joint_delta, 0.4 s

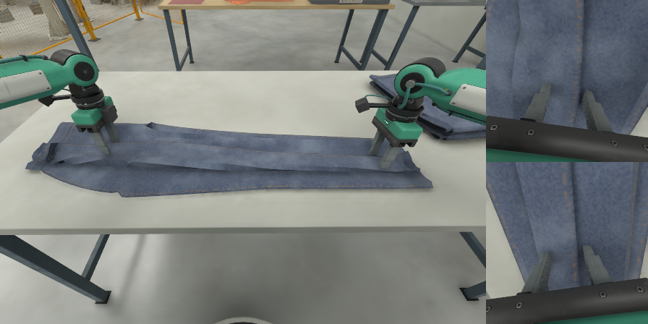R joints 103 61 -103 103 -80 92 -49, 552 -363 826, -11 0 -99, 99 1 -11, 47. L joints 106 54 -109 90 102 -89 -57, 610 380 821, -11 1 -99, 99 1 -11, 46. Torso joints 448. Base. Head 0 46. Camera 135 0 1240, 69 0 -72, 0 -100 0

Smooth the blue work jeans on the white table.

R498500499500498498500500 L498500500500499501500501 B500500500
